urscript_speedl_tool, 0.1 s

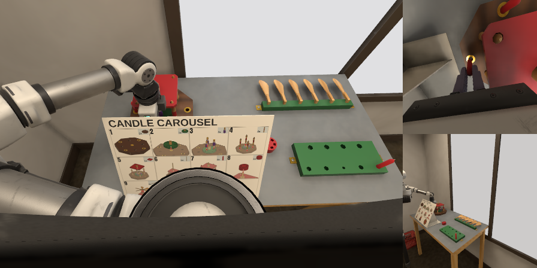R -153 546 365, -1 100 0, -3 0 100, 13. Base. Head -2 60. Camera 652, 0 87 50, 100 0 0

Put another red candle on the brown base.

speedl(in_tool([0.002, 0.002, 0.008, 0.00, 0.00, 0.00]), a=5)
rq_move(255)
set_base([0.000, 0.000, 0.00])
set_head([0.00, 0.00])
